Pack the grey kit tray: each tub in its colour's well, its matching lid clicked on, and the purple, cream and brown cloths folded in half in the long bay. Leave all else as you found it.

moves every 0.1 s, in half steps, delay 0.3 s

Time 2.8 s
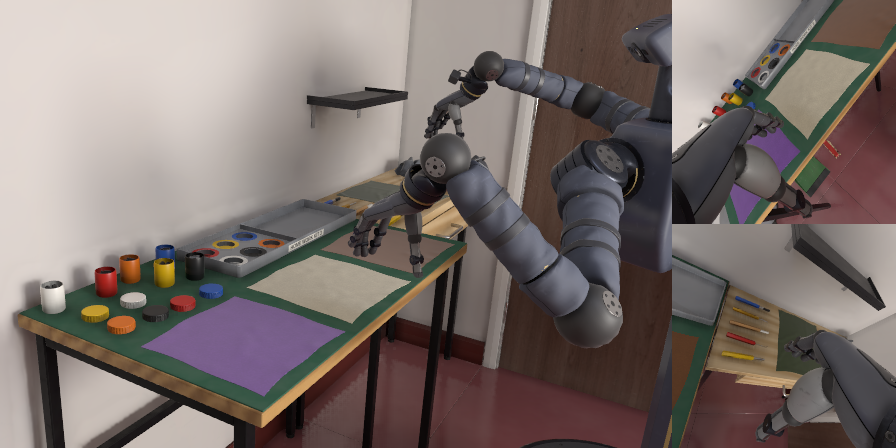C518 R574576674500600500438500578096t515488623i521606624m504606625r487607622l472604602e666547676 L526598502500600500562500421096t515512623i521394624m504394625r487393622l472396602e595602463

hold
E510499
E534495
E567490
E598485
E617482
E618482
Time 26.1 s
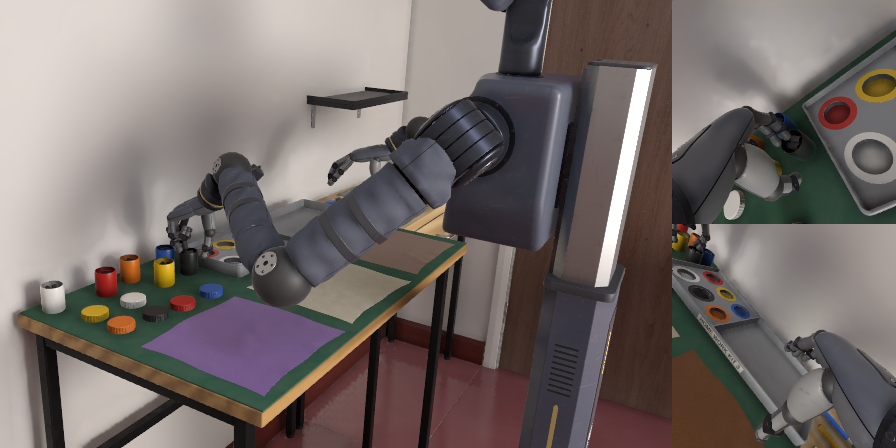C518 R514607646470596502405470508096t515488623i521606624m504606625r487607622l472604602e628549658 L429622564496600503586505450044t515480624i524421625m507421624r490460566l478461560e481599479

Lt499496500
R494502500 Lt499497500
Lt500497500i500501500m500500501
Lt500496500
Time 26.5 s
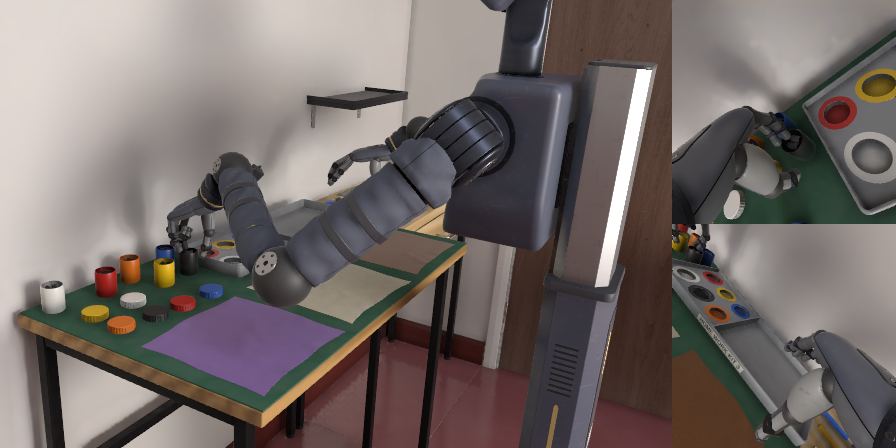C518 R514606646470596502405470507096t515488623i521606624m504606625r487607622l472604602e628549658 L430622564496600503586505450040t516475624i524420625m507420625r490460566l478461560e481599479

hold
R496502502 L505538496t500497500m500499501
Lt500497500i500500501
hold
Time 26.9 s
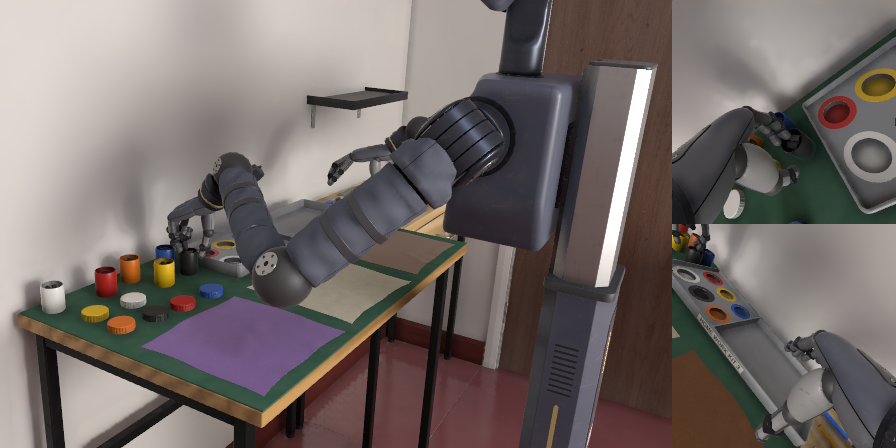C518 R514606646470596502405470507096t515488623i521606624m504606625r487607622l472604602e627549658 L430622564496600503586505450036t515470624i524419625m507420624r490460566l478461560e481599479

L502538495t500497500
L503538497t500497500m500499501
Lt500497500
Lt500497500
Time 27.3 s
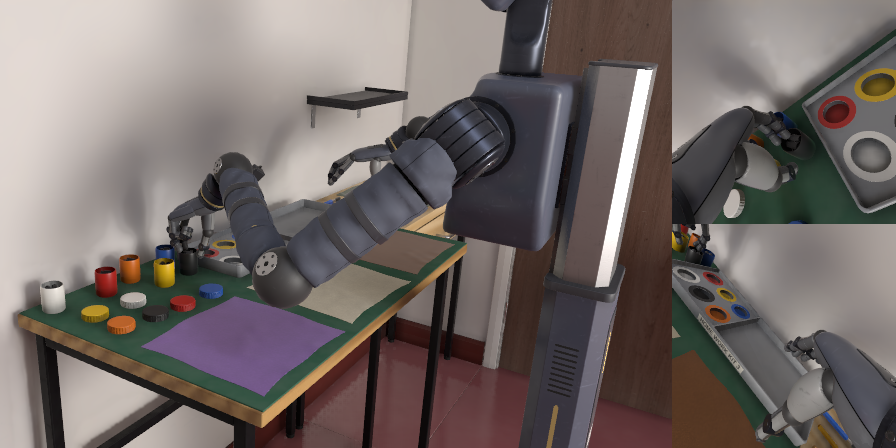C518 R514606646470595502405470507096t515488623i521606624m504606625r487607622l472604602e628549658 L430622564496600503586505450033t515467624i524418625m507419624r490460566l478461560e481599479

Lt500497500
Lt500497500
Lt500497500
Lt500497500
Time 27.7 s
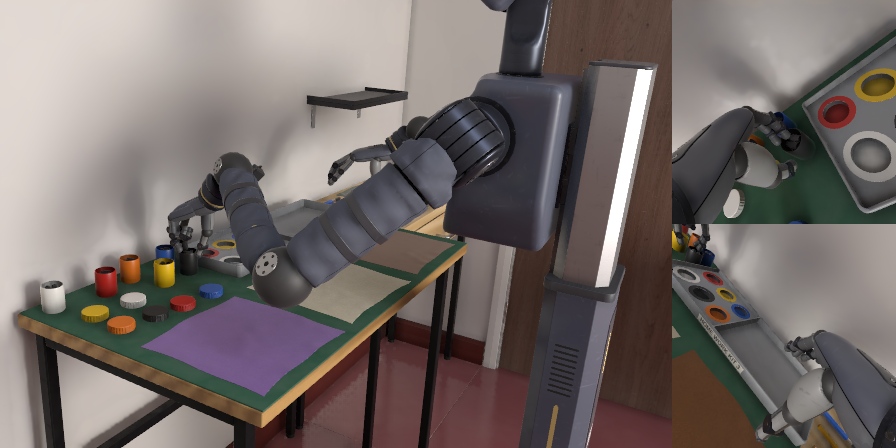C518 R514606646470596502405470507096t515488623i521606624m504606625r487607622l472604602e628549658 L430622564496600503586505450030t515463625i524418625m506419624r490460566l478461560e481599479

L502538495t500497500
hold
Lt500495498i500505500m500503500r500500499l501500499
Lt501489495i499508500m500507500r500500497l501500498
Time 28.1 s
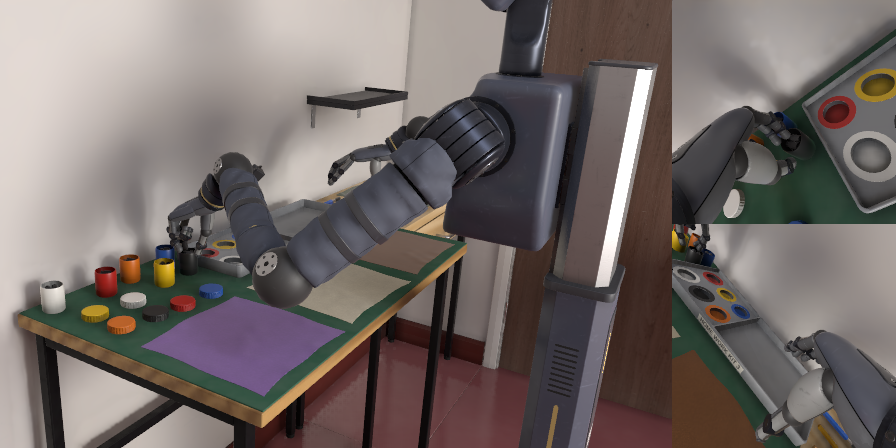C518 R514606646470596502405470507096t515488623i521606624m504606625r487607622l472604602e628549658 L430622564496600503587505450026t516460625i524418625m506419624r490460566l478461560e481599479

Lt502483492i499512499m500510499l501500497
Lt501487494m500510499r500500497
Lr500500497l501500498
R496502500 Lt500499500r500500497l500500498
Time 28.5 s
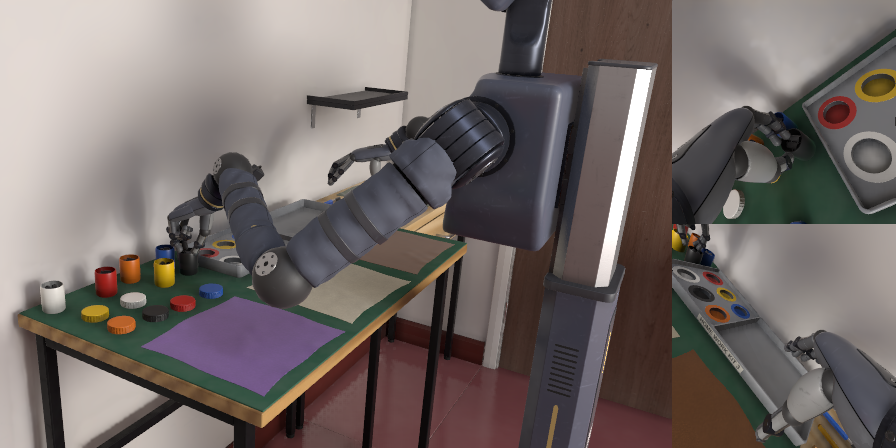C518 R514606646471596502405470508096t515488623i521606624m504606625r487607622l472604602e628549658 L430622564496600504586505450015t516451621i524420625m506421624r490460564l479460558e481599479

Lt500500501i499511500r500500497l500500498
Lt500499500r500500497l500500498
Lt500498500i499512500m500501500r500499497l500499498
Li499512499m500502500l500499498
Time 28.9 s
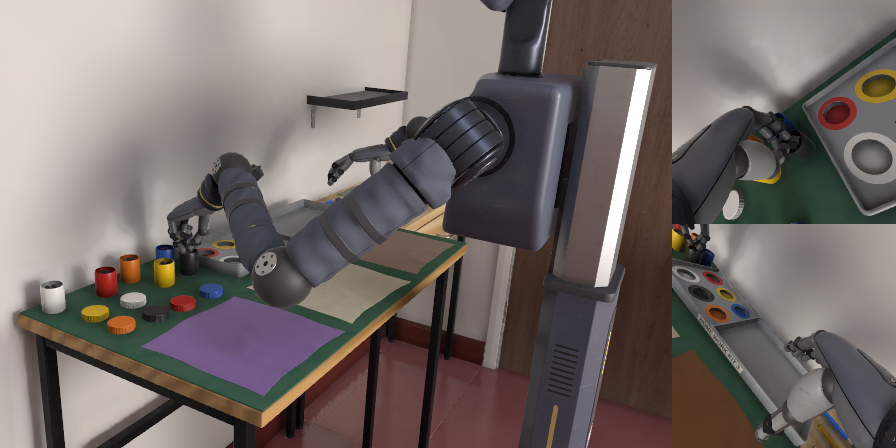C518 R514607646470596502405470508096t515488623i521606624m504606625r487607622l472604602e628549658 L430622564496600504586505450001t517442617i523420624m506430623r490460561l479460555e481599479

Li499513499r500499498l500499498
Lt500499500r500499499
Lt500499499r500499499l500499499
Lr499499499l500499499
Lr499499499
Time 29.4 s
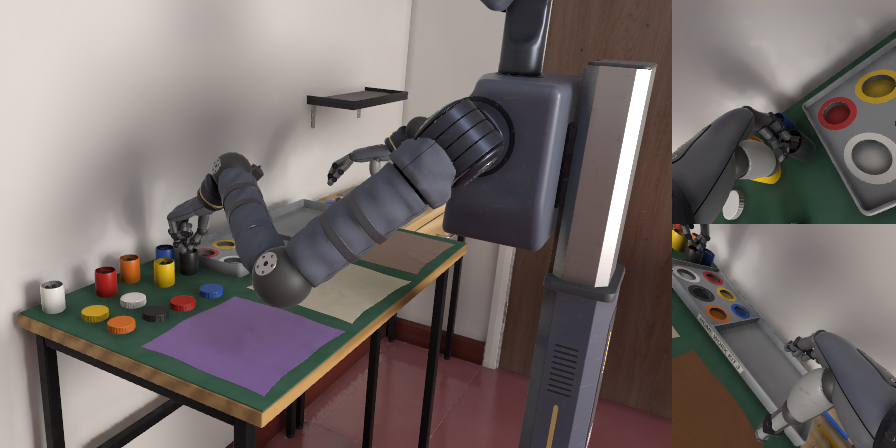C518 R514607646471596502405470507096t515488623i521606624m504606625r487607622l472604602e628549658 L430622565496600504586505450000t517440618i523421625m506432623r490459557l478459552e481599479

Lr500499499
hold
Lr500499500
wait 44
L506528493t499504502i499511499m500499500r500500501l500500501
L506518493t498521507i500506500m500495501r500501502l501502502
L504504494t498540508i500501501m500489502r500501505l501503507
L503486497t499541505i500498501m500489502r500502505l501502507
L500474500496506495500i500498500
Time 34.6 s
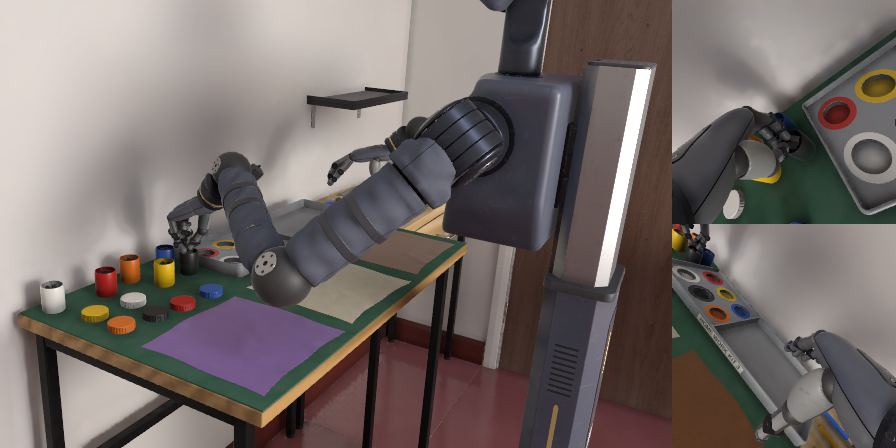C518 R514607646471596502405471508096t515488623i521606624m504606625r487607622l472604602e628550658 L430622564497600503587504450005t516446619i524421625m506430624r490457557l478459552e481599479

L495468504499512498500r500500502
L493478505500516500500r500500502l500500501
L495492509500520500500t500502500r500500502
L495500509500522500500r500500502
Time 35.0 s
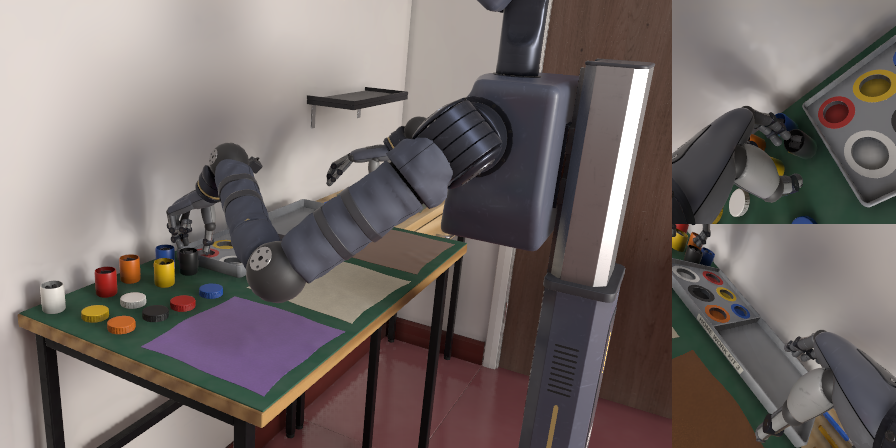C518 R514607646471596502405471507096t515488623i521606624m504606625r487607622l472604602e628550658 L430617564500600500584500446051t515485625i524419625m506419626r490459562l479461559e479596480

L494502507500522500500r500500502
L496502506500522500500
L497500508500522500500r500501501
L496500506500520500500
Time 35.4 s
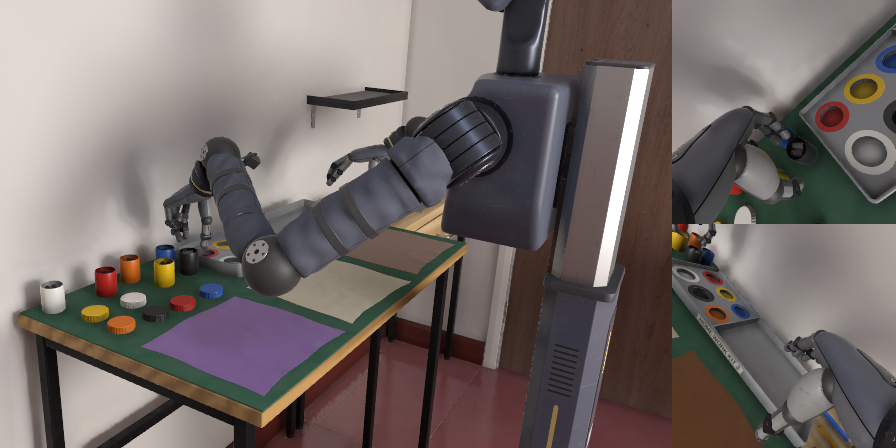C518 R514607646471596502405471507096t515488623i521606624m504606625r487607622l472604602e628549658 L429616566500600500576500435053t515487625i524419625m506419626r490459564l478461559e478595480

L493500505500520500500
L493500505500522500500
L496500506500522500500
L496500506500520500500
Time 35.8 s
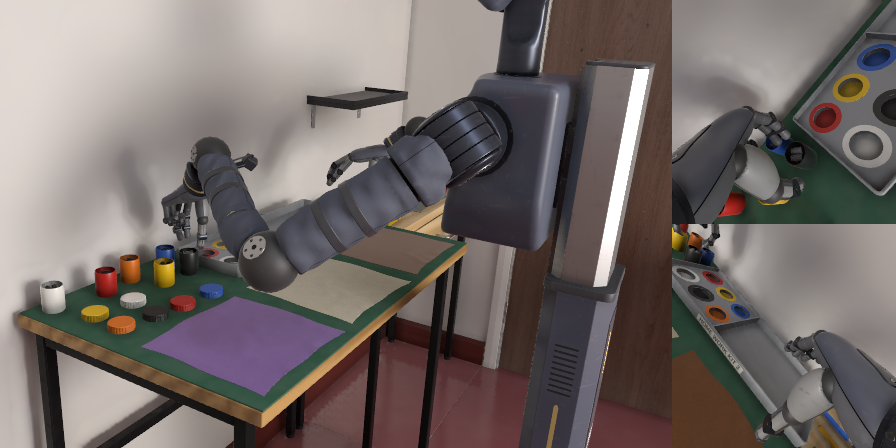C518 R514607646471596502405471508096t515488623i521606624m504606625r487607622l472604602e628549658 L428616567500600500565500424053t515487625i524419625m506419626r490460566l478461559e477593480

L494500507502520499500
L494500507502518499500
L496500506500514500500
L500500504500512500500
